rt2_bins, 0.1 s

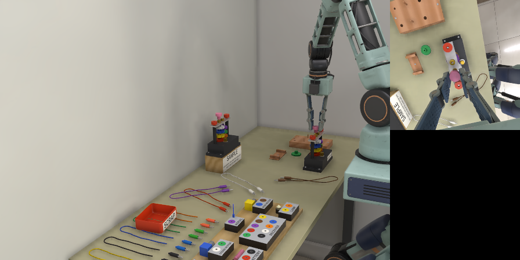R 313 -323 827, 1 -1 -100, -100 1 -1, 23. Base. Camera -141 1310 1358, 49 -82 -31, -86 -50 -5

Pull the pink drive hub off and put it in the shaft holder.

0 128 128 130 128 128 128 229 128 128 128
